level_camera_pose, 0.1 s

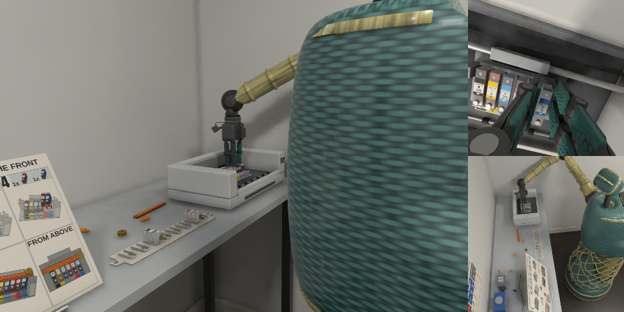R -8 306 1445, -1 100 0, 52 0 86, 21. Base. Camera 409, 0 20 98, 100 2 0
R498577611499600500552500586021 B500500500

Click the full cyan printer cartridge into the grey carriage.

R498574611499600500552501585021
